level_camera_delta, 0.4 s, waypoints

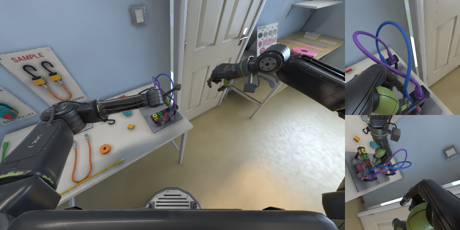R 197 326 440, 4 94 34, -87 -13 47, 16, tips 15 25 124, 15 69 125, 6 44 74, -10 40 66, -22 39 59. L -22 473 473, 36 92 16, 34 3 -94, 0, tips 17 -37 125, 17 -59 126, 7 -45 62, -10 -43 56, -22 -42 51. Base. Head 0 50. Camera 1387, 0 77 64, 100 0 0

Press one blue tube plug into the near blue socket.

R500500501500500500499t500500500i499500500m500500500r500501499l500500500 L500496500498500501500t503465482i506535480m500501500r500500500l501501501 B500500500
